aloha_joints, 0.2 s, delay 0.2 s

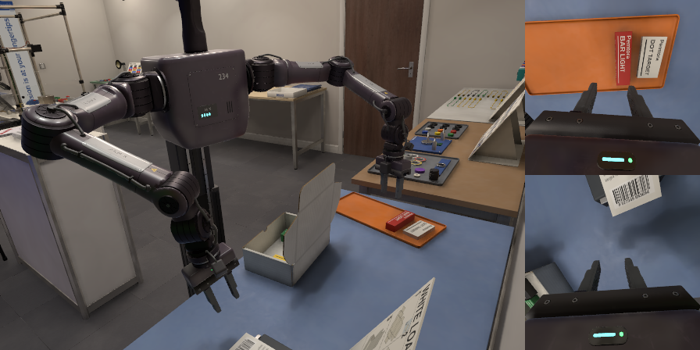R joints 87 55 -114 96 -52 1 -48, 492 -247 116, 10 20 -97, -4 -98 -21, 40. L joints 82 72 -103 84 -67 1 4, 459 459 129, 3 -3 -100, 99 -14 3, 51. Torso joints 836. Base. Camera 1066 -546 675, -74 56 -38, 62 78 -7
[1.436, 1.249, -1.806, 1.463, -1.168, 0.015, 0.077, 0.46, 1.521, 0.961, -1.984, 1.670, -0.913, 0.021, -0.832, 0.36, 0.836, 0.000, 0.000, 0.000]

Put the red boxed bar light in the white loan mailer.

[1.362, 1.083, -1.815, 1.180, -1.133, 0.075, 0.119, 0.46, 1.522, 0.966, -1.984, 1.678, -0.913, 0.018, -0.831, 0.36, 0.836, 0.000, 0.000, 0.000]
